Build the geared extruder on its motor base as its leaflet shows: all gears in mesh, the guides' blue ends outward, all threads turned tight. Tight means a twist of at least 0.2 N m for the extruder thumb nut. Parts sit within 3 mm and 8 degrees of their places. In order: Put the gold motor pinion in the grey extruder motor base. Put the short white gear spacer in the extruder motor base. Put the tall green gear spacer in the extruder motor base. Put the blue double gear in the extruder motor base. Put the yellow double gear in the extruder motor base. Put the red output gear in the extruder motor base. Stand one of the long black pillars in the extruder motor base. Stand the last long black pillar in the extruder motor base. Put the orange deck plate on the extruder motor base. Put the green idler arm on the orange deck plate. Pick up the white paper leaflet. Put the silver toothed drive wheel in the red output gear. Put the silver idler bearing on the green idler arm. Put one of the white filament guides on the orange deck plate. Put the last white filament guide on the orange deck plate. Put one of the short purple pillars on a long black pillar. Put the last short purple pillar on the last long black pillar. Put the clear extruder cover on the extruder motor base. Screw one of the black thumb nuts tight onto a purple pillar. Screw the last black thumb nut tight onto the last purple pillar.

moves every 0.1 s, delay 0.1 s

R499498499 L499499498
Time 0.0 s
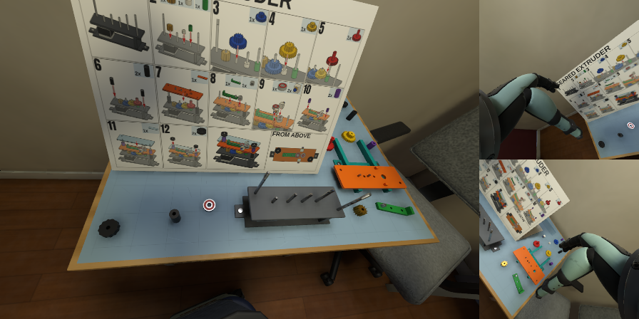C555 R593518280500600500468500595081t513490603i518589604m503590605e629516205 L482485284500600500532500405081t513510603i518411604m503410605e430477235 E479529

B503499494
L499498499 B509497480
B517494463
B523491450
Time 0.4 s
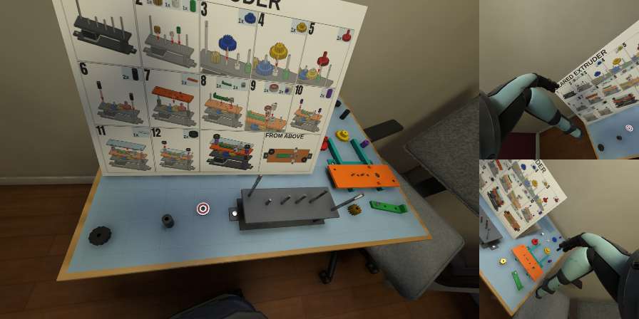C555 R593518280500600500468500595081t513490603i518589604m503590605e630516206 L482485284500600500532500405081t513510603i518411604m503410605e430477237 E479529

B526490444
R501499499 B525490445
B520492454
B513495470
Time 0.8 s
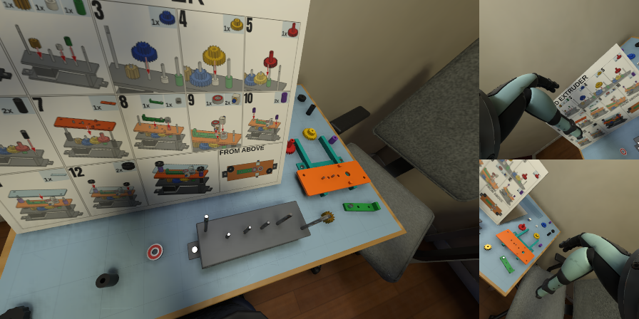C555 R593518279500600499468501595081t513490603i518589604m503590605e629515205 L483485284500600499532499405081t513510603i518411604m503410605e429476232 E479529

hold
hold
hold
hold
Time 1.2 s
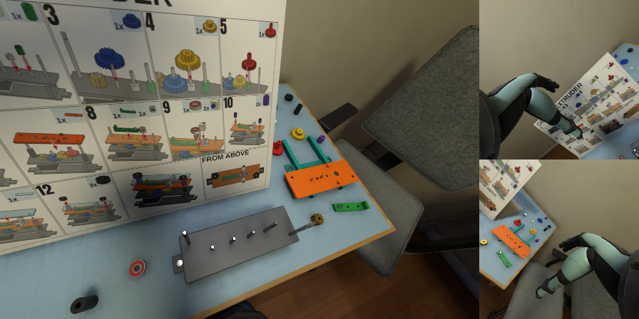C555 R593517279500600500468500595081t513490603i518589604m503590605e629516205 L482485283500600500532500405081t513510603i518411604m503410605e429477235 E479529

hold
hold
hold
L499498497
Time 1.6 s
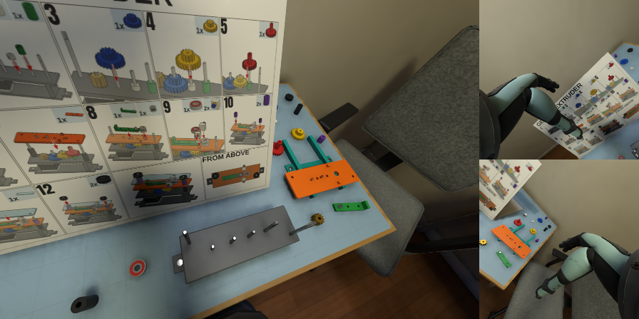C555 R593518280500600500468500595081t513490603i518589604m503590605e629515205 L482485284500600499532500405081t513510603i518411604m503410605e430477235 E479529

hold
hold
R500497499 L500497498
R500492497501500500500e502495501 L500491496501500500500e501493497
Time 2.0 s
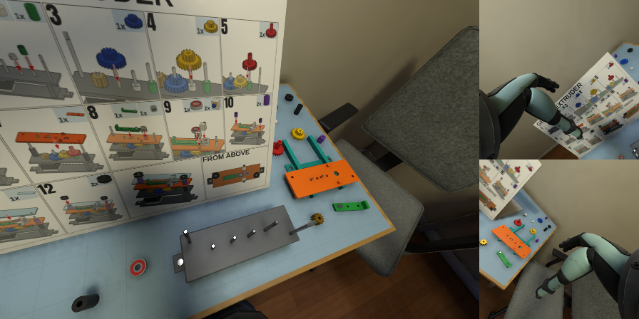C555 R593518280500600500468500595081t513490603i518589604m503590605e629516205 L483485284500600500532500405081t513510603i518411604m503410605e430477235 E479529

R500483495e506487501 L500483494e501480489
R501476494501500500500e509479503 L501475493e503469482
R500472495e509475506 L501471494501500500500e506465479
R499473498e508475508 L500473498e506468482
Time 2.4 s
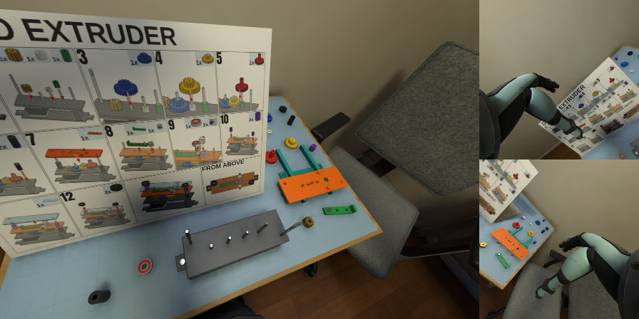C553 R592520284500600501468499595081t513490603i518589604m503590605e630521211 L481487287500600501533501405081t513510603i518411604m503410605e429478234 E479529

R499478501e508478507 L498478501e504473488
R499480501500500500500e507479505 L498480502e503475491
R499480500e507479504 L499482500e502476492
R499480499e506479505 L499482499e502476493
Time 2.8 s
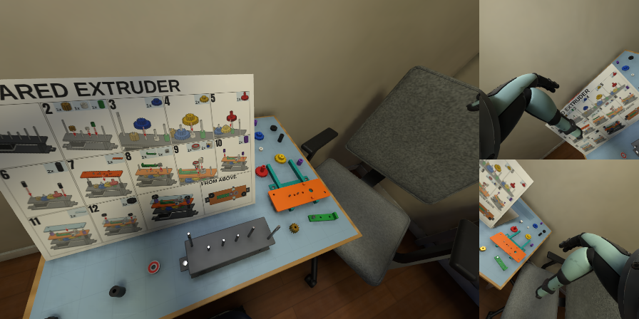C548 R588525294500600501467499594081t513490603i518589604m503590605e631524223 L477492296500600501534501406081t513510603i518411604m503410605e429478234 E479529

R498481500e506479505 L498481500500500500500e503477494
R498484501500500500500e505479505 L498485502e502478496
R498490502499500500500e505482503 L497492503499500500500e500482498
R498497502e502491503 L497498503e500492500
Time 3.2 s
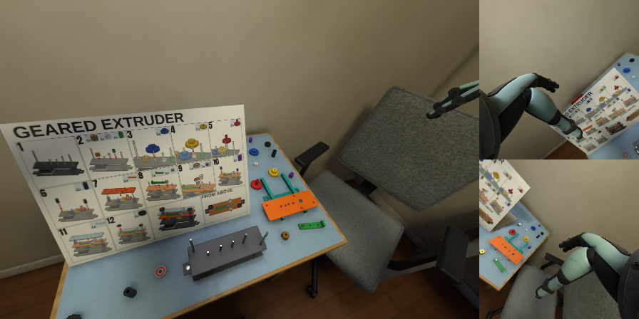C545 R585531303500600500466500594081t513490603i518589604m503590605e631529232 L474498303499600500534501406081t513510603i518411604m503410605e427482238 E479529

L498501501
L499500500
hold
hold
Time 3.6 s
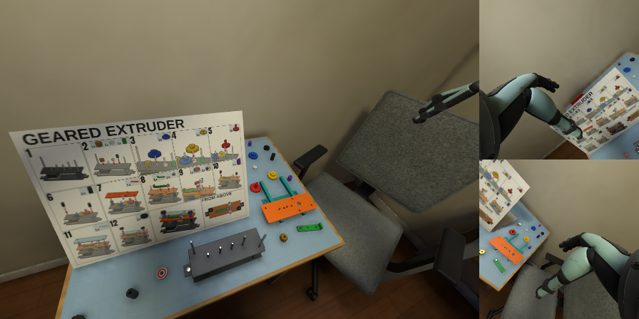C545 R584533304500600499466500594081t513490603i518589604m503590605e631528233 L473501305499600499534500406081t513510603i518411604m503410605e427481238 E479529

hold
hold
Li501500500m501500500
Li502500500
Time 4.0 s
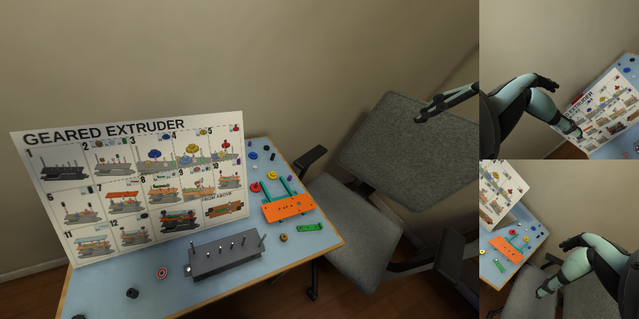C545 R584533304500600500466500594081t513490603i518589604m503590605e631528234 L473500305499600500534500406081t513510603i518411604m503410605e427481238 E479529

Lm502500500
hold
hold
hold
hold
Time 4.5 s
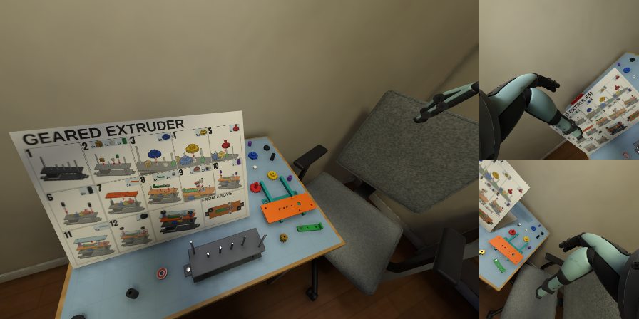C545 R584533304500600500466500594081t513490603i518589604m503590605e631528233 L474500305499600500534500406081t513510603i520411604m505410605e427481238 E479529

L507510497500505499500t500497501i500507501m500504500e494507508
L515523496500511499500t500491501i500512501m500509500
L520533496500516500500t500489501i500514501m500512500
L524539495500519500500t500488500i500512500m500512500
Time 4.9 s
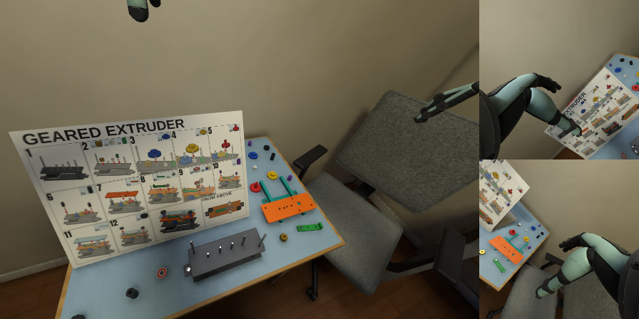C545 R584533304500600500466500594081t513490603i518589604m503590605e631528233 L480510304500600500520500402070t513503605i520422605m505418605e423485242 E479529

L526542495500520500500t500489500i500511500m500512500
L527543495500521499500t500488500i500511500m500512500
L527543495500521499500t500488500i500504500m500512500
L527543495500520500500t500495500i500505500m500505500
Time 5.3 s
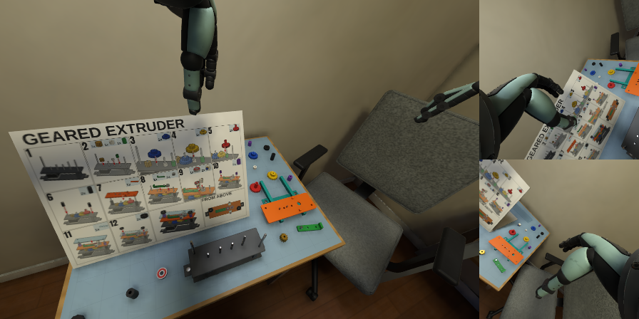C545 R584533304500600500466500594081t513490603i518589604m503590605e631528233 L492530303500600500488500401044t513490605i520434606m505432605e420495252 E479529

L527543495500520500500t500496500m500504500
L527543495500520499500t500501500i500501500m500501500
L527543496500520499500t500492499i500504499m500505499
L527543496500521499500t500499500i500501500m500501500
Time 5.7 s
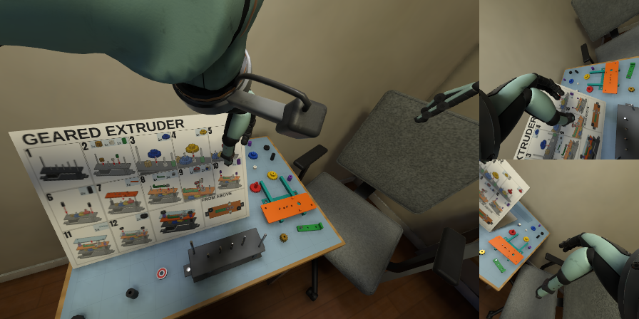C545 R584533304500600500466500594081t513490603i518589604m503590605e631528233 L503547301499600500462500408039t513487605i520436606m505436605e421504260 E479529

L526543495500521499500t500494499i500504499m500503499
L527543495500520499500t500501500i500499500m500499500
L527543495500520500500
L526543496501520500500
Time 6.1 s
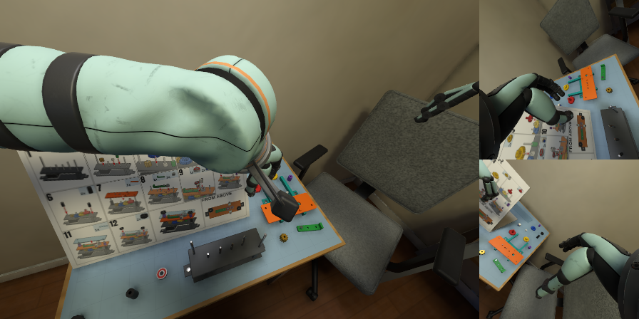C545 R584533304500600500466500594081t513490603i518589604m503590605e631528233 L517570299500600500432500427033t513483604i520438605m505438605e427525273 E479529

L526543496501520499500
L527543495500520499500
L527543496500520500500
L526543496500520500500
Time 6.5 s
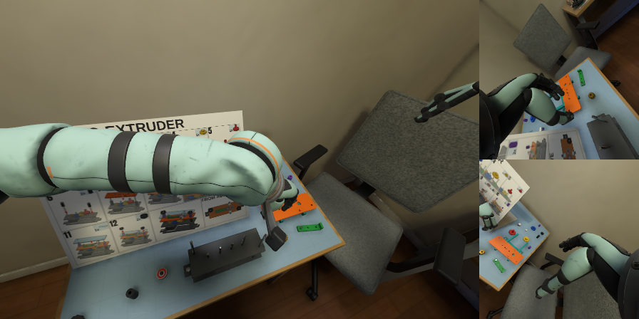C545 R584533304500600500466500594081t513490603i518589604m503590605e631528233 L528587298500600500414500448035t513484604i520437605m505437605e433539277 E479529

L526543496500520499500
L525541496501519499500
L521534497501516500500
L515524498501511500500
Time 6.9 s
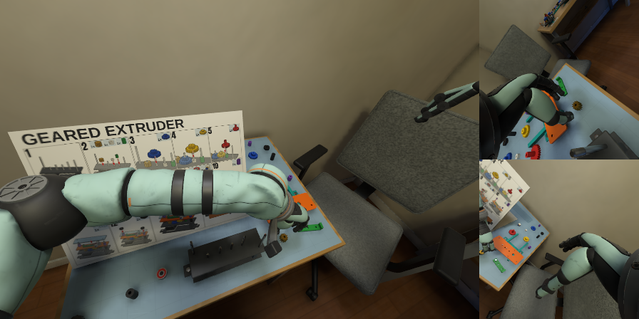C545 R584533304500600500466500594081t513490603i518589604m503590605e631528233 L539607296500600500403500476035t513484604i520437605m505437605e443557278 E479529

L507511498500506499500
L501502498
hold
hold
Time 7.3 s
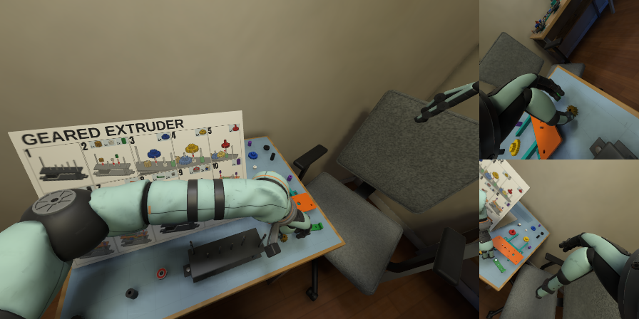C545 R584533304500600500466500594081t513490603i518589604m503590605e631528233 L542612296501600500401501484035t513484604i520437605m505437605e448563277 E479529

hold
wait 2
L499497499
hold
hold
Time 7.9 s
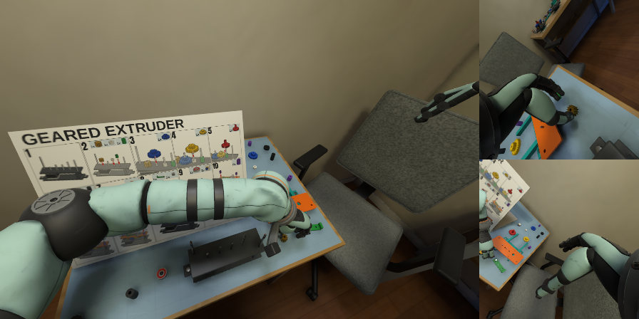C545 R584533304500600500466500594081t513490603i518589604m503590605e631528233 L542611296501600500401501484035t513484604i520437605m505437605e448563277 E479529

hold
L497505500501499501500t500495500i500504500m500504500
L495511501501498501500
L496513500i500504500m500504500
L498512499t500496500i500504500m500504500
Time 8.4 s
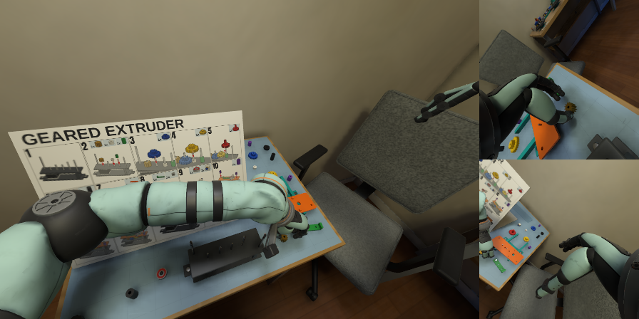C545 R584533304500600500466500594081t513490603i518589604m503590605e631528233 L541614296500600501402500482029t513481604i520440605m505440605e447564277 E479529

L499506499t500497500i500504500m500504500
Lt500497500i500504500m500504500
Lt500497500i500504500m500504500
Lt500496500i500504500m500504500
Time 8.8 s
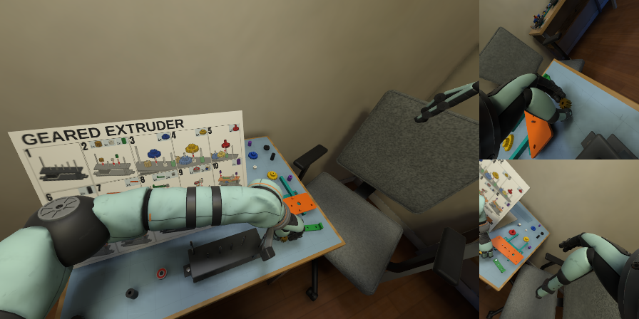C545 R584533304500600500466500594081t513490603i518589604m503590605e631528233 L541618297500600501402500482021t513478604i520444605m505444605e447566276 E479529

Li500504500m500504500
L500499499t500496500i500504500m500504500
Lt500499500i500501500m500499500
Lt500493498i500502499m500502499
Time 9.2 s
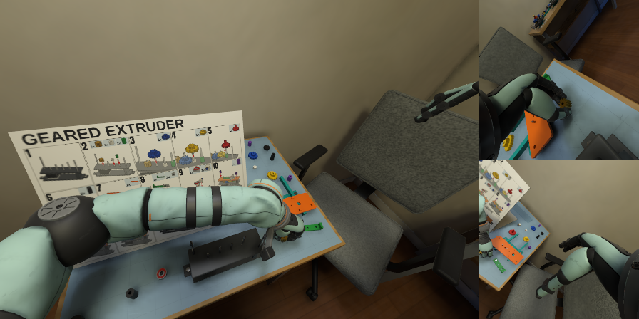C545 R584533304500600500466500594081t513490603i518589604m503590605e631528233 L541618297500600501402500482015t513476605i520448605m505448605e447566276 E479529

Lt501487496i499505498m500504498
Lt501484494i499507497m500507497
Lt501486495
L500499498t501486495i499508498m499508497
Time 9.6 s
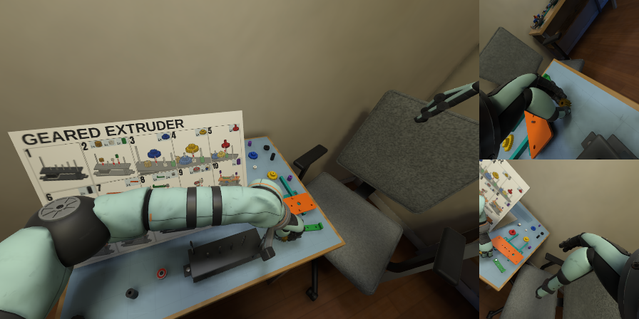C545 R584533304500600500466500594081t513490603i518589604m503590605e631528233 L541618297500600501402500482013t513473604i520448605m506448605e447566276 E479529

hold
L499498498t501488497i499507499m499507498
Lt501491497i499505498m500505498
hold
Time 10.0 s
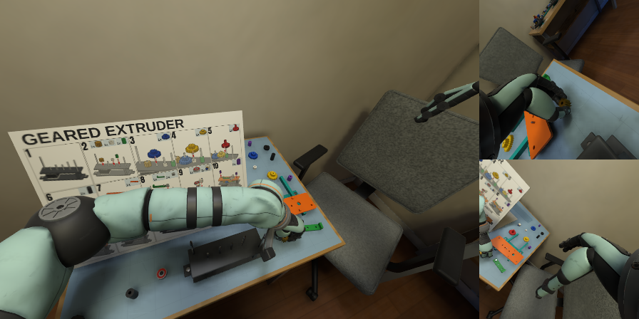C545 R584533304500600500466500594081t513490603i518589604m503590605e631528233 L541618296500600501402500482012t513473604i520448605m505448605e447566276 E479529

L499492499t501490497i499505498
L499481499
L497470499500498500500
L491463499500495500500
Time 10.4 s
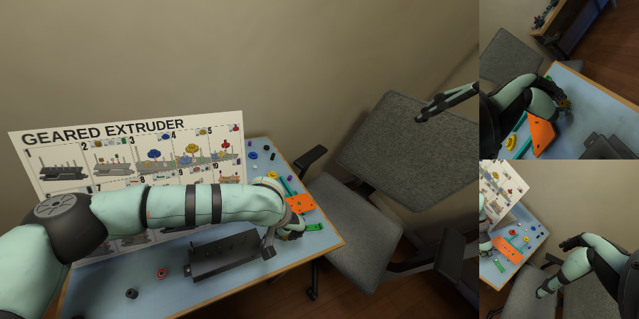C545 R584533304500600500466500594081t513490603i518589604m503590605e631528233 L541612296500600501402500482013t513474604i520448605m505449605e446562277 E479529

L481464500500491500500
L470470501500485500500t501488497m500505498
L460478501500479500500t501486496i499506498m500506497
L455485499500476500500t501485495i499507498m500507497
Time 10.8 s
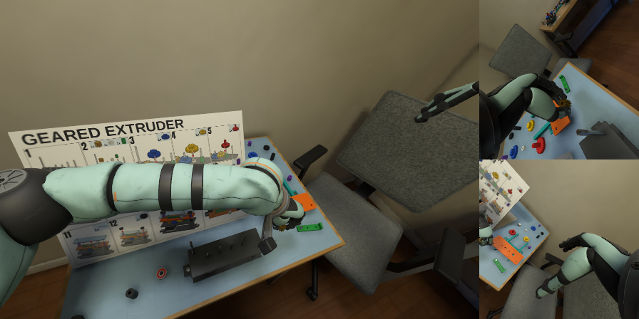C545 R584533304500600500466500594081t513490603i518589604m503590605e630528233 L533600297500600501405500468013t513474604i520448605m505449605e438553278 E479529

L453490494500474499500e461487491
L453491488500473499500m499507497e463487489
L456491481499473500500e470483489
L459491475499473500500
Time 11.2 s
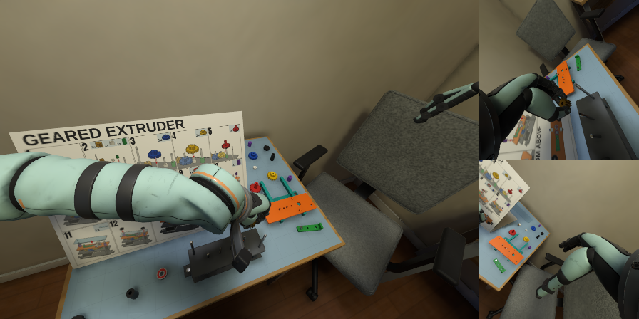C545 R584533304500600500466500594081t513490603i518589604m503590605e631528233 L513595295501600502425502434012t513473604i520448605m506448605e420546274 E479529

L463494471500474501500
L466499469500476501500
L474507475500481500500
L486516486500489501500
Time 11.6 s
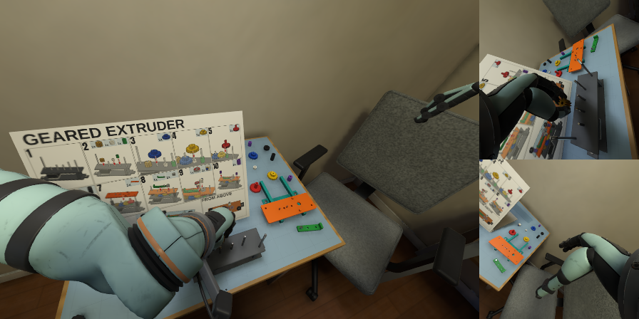C545 R584533304500600500466500594081t513490603i518589604m503590605e631528233 L494593282501600502459503409012t513473604i520448605m505448605e411536270 E479529

L495515494499496501500
L498507498t501491497i498506498m500505498
hold
hold
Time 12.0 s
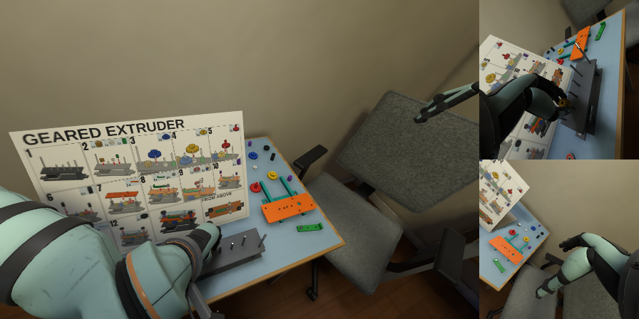C545 R584533304500600500466500594081t513490603i518589604m503590605e631528233 L492598280501600502465502406012t513473604i520448605m505448605e411539270 E479529

Li499505498
L500499499
L499501500
L499502500500500499500
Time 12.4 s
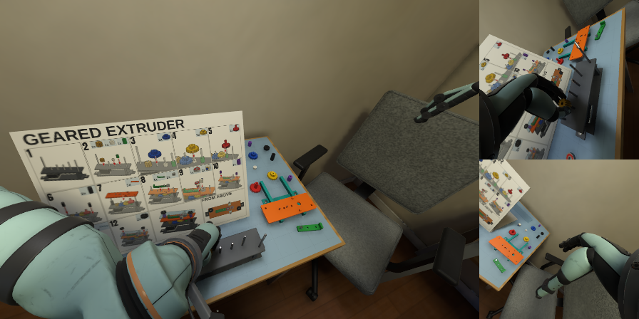C545 R584533304500600500466500594081t513490603i518589604m503590605e631528233 L492598280501600502465502406013t513474604i519448605m505449605e412539270 E479529

L499503499
L499504498
L500504498
L500504499
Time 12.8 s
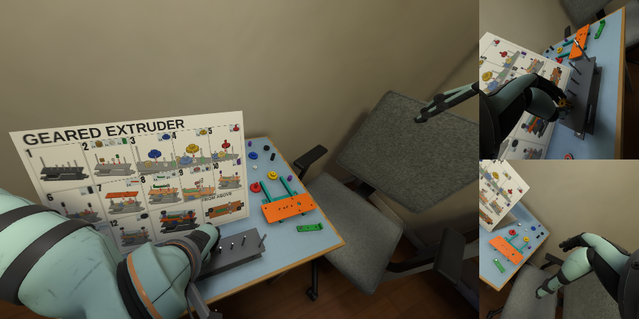C545 R584533304500600500466500594081t513490603i518589604m503590605e631528233 L492600280501600501465502406013t513474604i519448605m505449605e411541270 E479529

L500505499t501489497i500506499
L500505498t501488497m500506498
L499504498t501486496i499508498m500507497
L499504498t501488497i499507498m500506498
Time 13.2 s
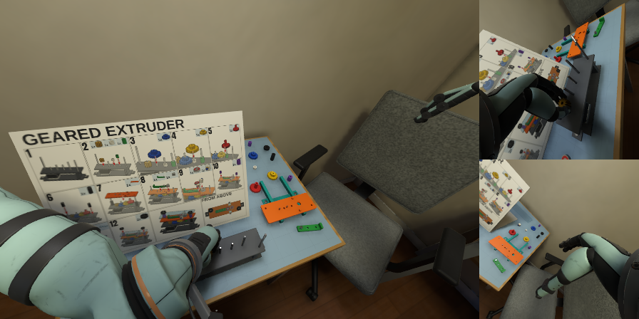C545 R584533304500600500466500594081t513490603i518589604m503590605e631528233 L492603280501600502465502406013t513473604i520448605m505448605e411543271 E479529

L500504498t501487496i498508497m500507497
L500503498i498509497m499508497
Lt501486495
hold
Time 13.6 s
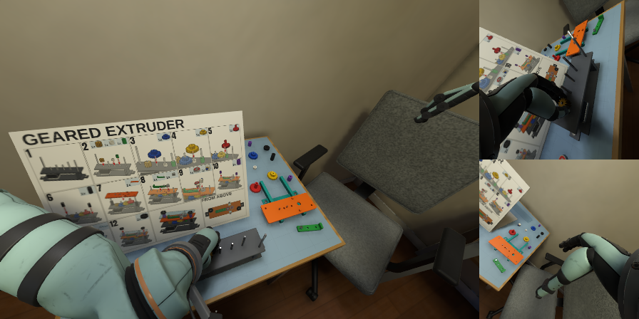C545 R584533304500600500466500594081t513490603i518589604m503590605e631528233 L492605280501600502465502406012t513473604i520448605m505448605e411545271 E479529

hold
L499500498t501493498i500504499m500504498
Lt500501500i500501500m501500500
L500499499i500499500m500499500
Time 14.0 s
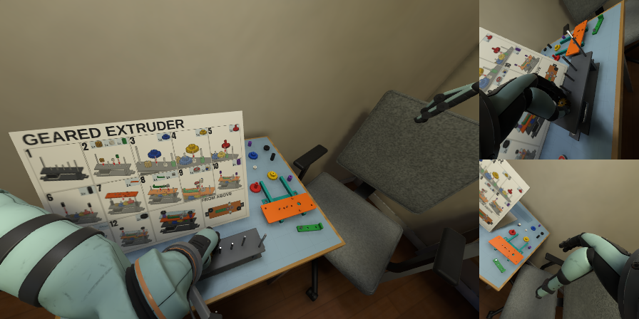C545 R584533304500600500466500594081t513490603i518589604m503590605e631528233 L492605280501600502465502406013t513473604i520447605m505448605e411546271 E479529

L500498499t500502500i500499500m500499500
Lt500502500i500498500m500498500
L499496499t500503500i500497500m500497500
L499485499t500505500i500494500m500494500
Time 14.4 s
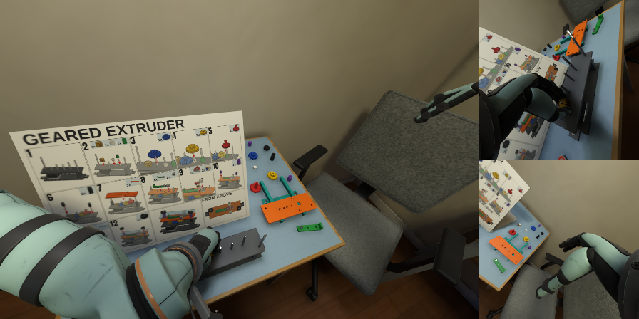C545 R584533304500600500466500594081t513490603i518589604m503590605e631528233 L492605281501600501465502406017t513475604i520446606m505446605e411545271 E479529

L498472499t500505500i500495500
L492462502i500497500
L485457506
L476458510
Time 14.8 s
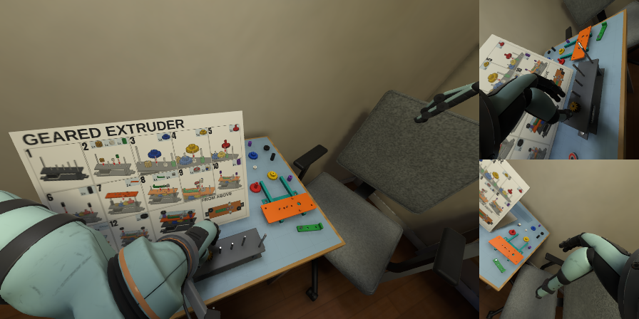C545 R584533304500600500466500594081t513490603i518589604m503590605e631528233 L490595281501600502465502406027t513480604i520440606m505441605e409536268 E479529

L468463513
L461467512500500501500
L457470509
L455473505
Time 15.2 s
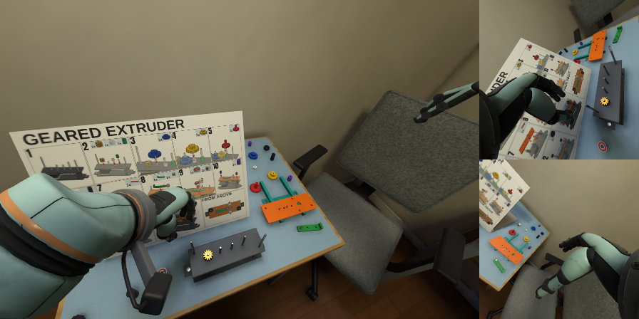C545 R584533304500600500466500594081t513490603i518589604m503590605e631528233 L475577287501600502465502406028t513481604i520440606m505440605e390526251 E479529

L453476503
L451478501
L450479500499500501500
L451480499
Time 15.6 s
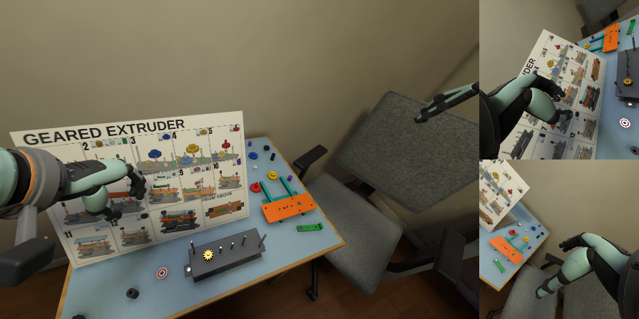C545 R584533304500600500466500594081t513490603i518589604m503590605e631528233 L454567289501600501465502406028t513481604i520440606m505440605e378525229 E479529

L453481498
L461484498
L472488499
L485493499
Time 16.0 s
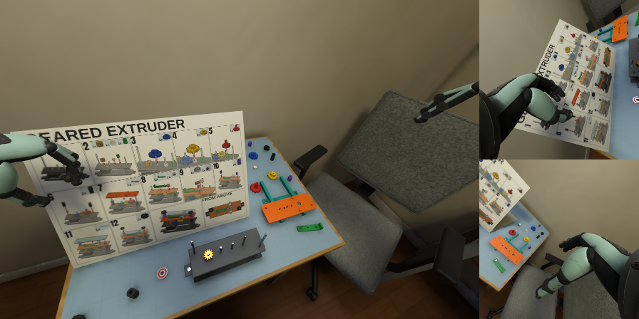C545 R584533304500600500466500594081t513490603i518589604m503590605e631528234 L436560289501600501465501406028t513481604i520440606m505440605e374525217 E479529

hold
hold
hold
hold
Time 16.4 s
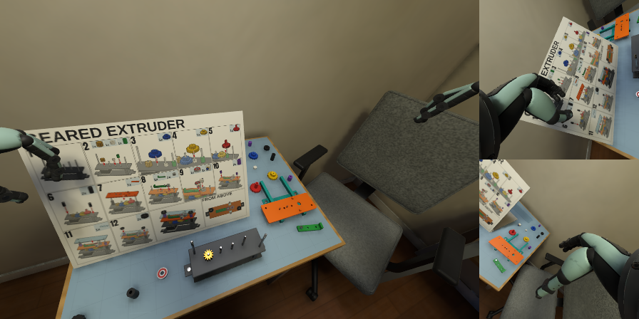C545 R584533304500600500466500594081t513490603i518589604m503590605e631528233 L432558289500600501465501406028t513481604i520440606m505440605e373525214 E479529

hold
hold
R500500500
R500503501499499501500
R499506503499498503500e502507506
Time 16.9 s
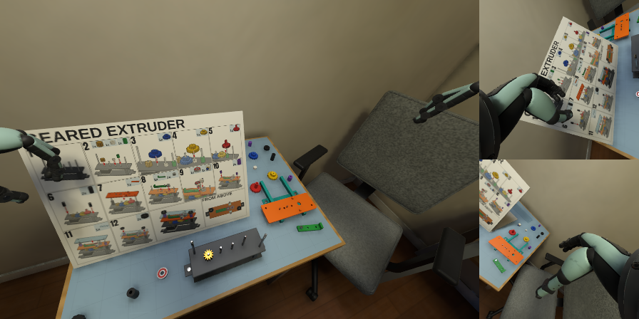C545 R584533304499600500466500594081t513490603i518589604m503590605e631528234 L433558289500600501465501406028t513481604i520440606m505440605e373525214 E479529

R499508505499498504500e503511509
R498511507499497505500e502512509
R497514509498496506500e502514510
R495517511498495507500e502516513
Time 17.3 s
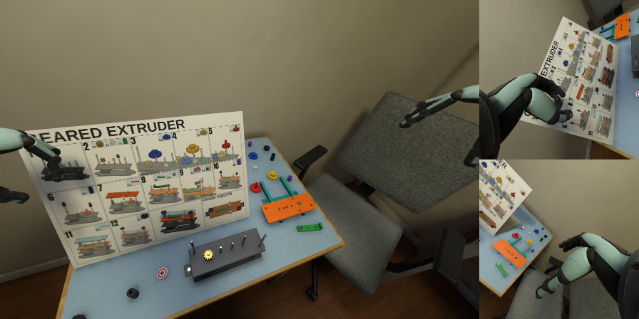C545 R583538308493600497462500592081t513490603i518589604m503590605e632532236 L433558289500600501465501406028t513481604i520440606m505440605e373525214 E479529

R492519513498494507500e502517515
R490522514498494507500e501518517
R486524515498493507500e501520518
R483525516498492508500e499520522
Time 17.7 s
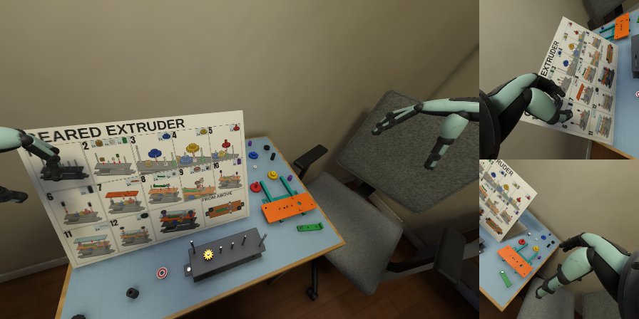C545 R578550315481598491452498588081t513490603i518589604m503590605e633542244 L433558289500600501465501406028t513481604i520440606m505440605e373525214 E479529

R480526517498492508500e497518524
R476527517499491507500e496519525
R472527517499490506500e494517528
R469527516499490505500e493514529
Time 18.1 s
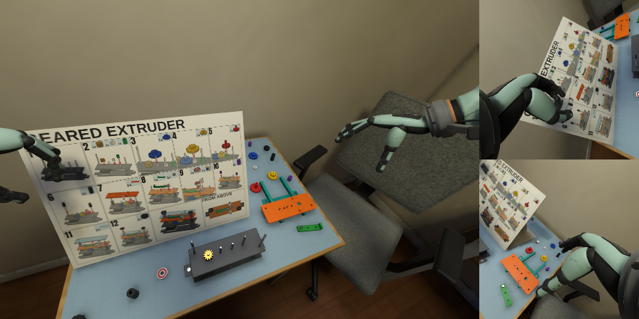C545 R569561322472595486442495581081t513490603i518589604m503590605e632550252 L433559289500600501465501406028t513481604i520440606m505440605e373525214 E479529

R468528515500490504500e491513529 Le500500501
R467527514501490503500e489510529 Le500499500
R467526512501490502500e488506528
R467525511502490501500e486504530
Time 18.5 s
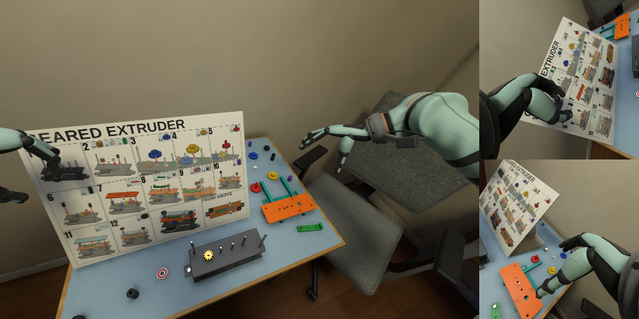C545 R555574329470593480430493571081t513490603i518589604m503590605e628555265 L433559289500600501465501406028t513481604i520440606m505440605e373525213 E479529

R469525510503491500500e486501528
R472525509503491499500e486499526
R476523508504492497500e486496524
R480521507505493497500e487494521
